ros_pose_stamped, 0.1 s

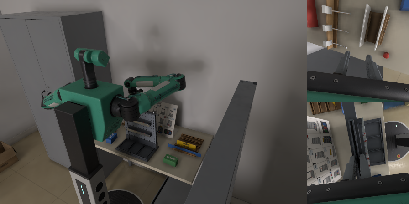R 412 -63 366, 0 -25 -97, -100 0 0, 10. L 447 350 114, 35 -1 -94, -94 2 -35, 36. Base. Camera -706 -856 1149, 76 44 -48, 49 -87 -4
right_pose: {position: {x: 0.4123, y: -0.0631, z: 0.3662}, orientation: {x: 0.702, y: -0.701, z: 0.092, w: 0.088}}
right_gripper: {position: 0.0101}
left_pose: {position: {x: 0.4473, y: 0.3497, z: 0.1145}, orientation: {x: -0.689, y: 0.702, z: -0.128, w: 0.125}}
left_gripper: {position: 0.0360}
base: {forward: 0.0000, left: 0.0000, turn_left: 0.000}

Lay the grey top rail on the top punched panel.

right_pose: {position: {x: 0.4118, y: -0.0630, z: 0.3665}, orientation: {x: 0.702, y: -0.701, z: 0.092, w: 0.089}}
right_gripper: {position: 0.0221}
left_pose: {position: {x: 0.4473, y: 0.3499, z: 0.1144}, orientation: {x: -0.689, y: 0.702, z: -0.128, w: 0.125}}
